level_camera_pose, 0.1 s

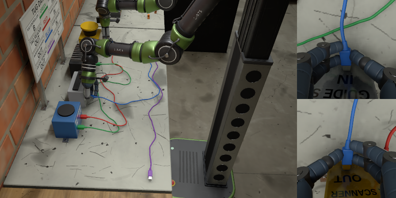R -214 877 1504, 2 99 -11, 13 -11 -98, 8, tips 0 -13 144, 12 13 146, -12 14 146. L -223 877 999, 2 99 10, -18 10 -98, 8, tips 0 12 144, 12 -13 146, -12 -13 146. Base. Camera 925, 3 66 75, 100 -4 0
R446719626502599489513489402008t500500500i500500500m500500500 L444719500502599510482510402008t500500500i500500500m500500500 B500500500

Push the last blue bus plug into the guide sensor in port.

R445719626501599489513489402000t500513494i500487495m500487495 L442719500501600510482510402000t500480490i500518492m500519491
